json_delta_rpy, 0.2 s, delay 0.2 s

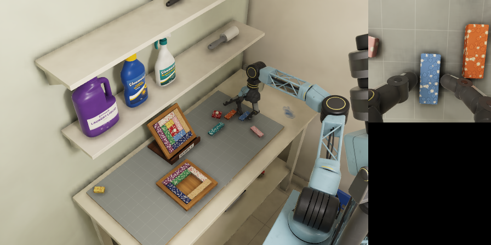R 613 -567 37, 3 20 -98, 98 -17 -1, 34, tips 0 -31 176, 30 124 157, 0 27 178, -30 124 157. Base. Camera 25 853 1494, 41 -57 -71, -83 -56 -3

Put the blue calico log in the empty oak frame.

{"arm": {"position": {"x": 0.3, "y": 0.5, "z": -0.5}, "grip": 0.08, "thumb": {"thumb_x": 0.0, "thumb_y": 1.8, "thumb_z": -0.2}, "index": {"index_x": 0.0, "index_y": -1.0, "index_z": 1.4}, "middle": {"middle_x": 0.0, "middle_y": -1.7, "middle_z": -0.8}, "ring": {"ring_x": 0.0, "ring_y": -1.0, "ring_z": 0.9}}}
